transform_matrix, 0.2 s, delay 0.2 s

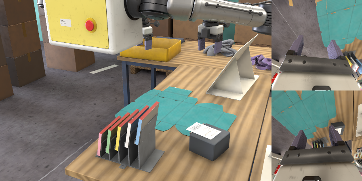R 442 -270 1170, 0 -1 -100, -22 -98 1, 69. L 508 110 1127, 5 4 -100, -43 -90 -6, 74. Base. Camera -806 -699 1535, 77 51 -40, 54 -84 -3
right matrix: 0.976 -0.219 -0.002 0.442 -0.219 -0.976 -0.011 -0.270 0.001 0.011 -1.000 1.170; gripper: 0.069
left matrix: 0.901 -0.431 0.052 0.508 -0.433 -0.901 0.036 0.110 0.031 -0.055 -0.998 1.127; gripper: 0.074
base: 0.000 0.000 0.000

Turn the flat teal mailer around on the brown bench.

right matrix: 0.910 -0.413 -0.028 0.376 -0.413 -0.910 -0.017 -0.237 -0.018 0.027 -0.999 1.100; gripper: 0.011
left matrix: 0.635 -0.762 0.123 0.549 -0.771 -0.636 0.039 0.094 0.049 -0.120 -0.992 1.036; gripper: 0.016
